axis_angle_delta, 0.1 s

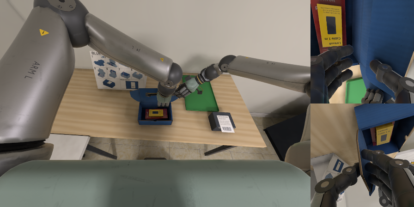R 561 -141 174, -1 69 -72, -98 14 15, 0, tips 0 -6 144, 23 7 147, 0 11 145, -23 15 145. L 512 -48 178, 41 1 -91, 91 -2 41, 27, tips 0 22 144, 23 -23 147, 0 -23 147, -23 -23 146. Base. Head 0 56. Camera 127 -2 697, 56 0 -83, 0 -100 0

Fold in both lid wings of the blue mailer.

right position: 0.0 0.0 0.0; rotation: 0.27 -0.65 0.71 0.1; gripper: 0.0; thumb: 0.0 0.9 -0.5; index: 0.0 -0.8 -0.3; middle: 0.0 -0.3 -0.1; ring: 0.0 -0.2 0.0
left position: 0.1 0.0 0.0; rotation: -0.16 0.33 0.93 0.1; gripper: 3.1; thumb: 0.0 0.4 0.1; index: 0.0 0.0 0.0; middle: 0.0 0.0 0.0; ring: 0.0 0.1 0.0
base: 0.0 0.0 0.0
